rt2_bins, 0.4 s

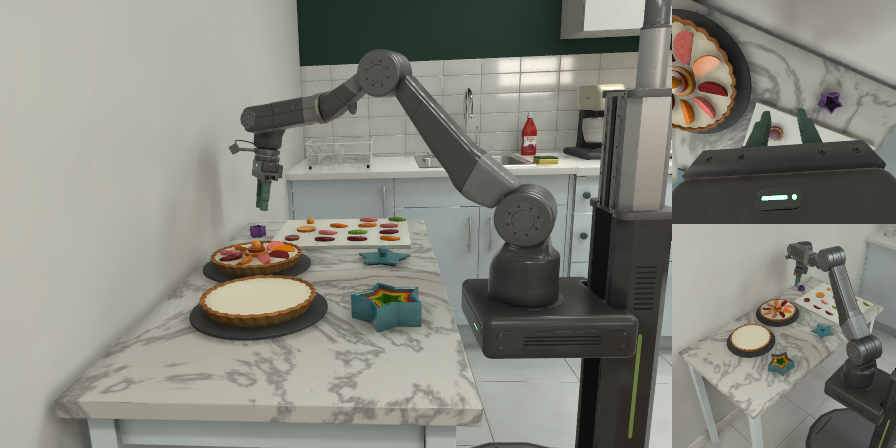R 679 -298 111, 15 7 -99, 41 -91 -1, 37. Base. Camera 401 1104 381, 5 -97 -23, -100 -5 -4

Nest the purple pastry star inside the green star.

0 160 74 109 129 124 124 168 128 128 128
